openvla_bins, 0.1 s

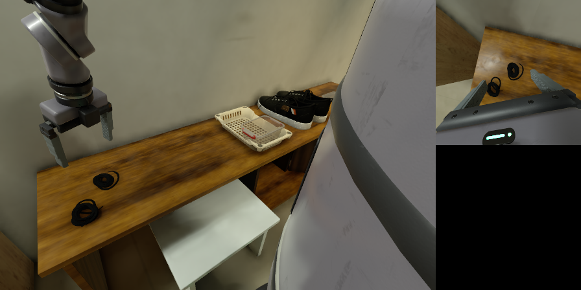R -323 5 514, -27 69 67, 47 -51 72, 110. Camera 865, 3 -80 -59

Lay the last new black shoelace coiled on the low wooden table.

done
